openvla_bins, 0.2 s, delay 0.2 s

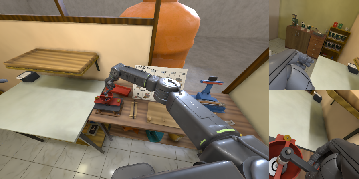R -182 -10 672, 0 74 67, -83 -37 41, 8, tips 11 26 104, 20 47 105, 4 47 105, -8 36 47, -18 35 43. L -467 -12 271, -37 -15 92, 90 -32 31, 81, tips 13 10 103, 18 -89 104, 3 -89 105, -11 -90 102, -24 -88 86. Base. Head -9 46. Camera 668, 0 -70 -72

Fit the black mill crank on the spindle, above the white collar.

128 128 128 128 128 128 0 128 128 128 128 128 128 128 128 128 128 128 128 128 128 128 128 128 128 128 128 128 255 128 128 128 128 128 128 128 128 128 128 128 128 128 128 128 128 128 128 128 128
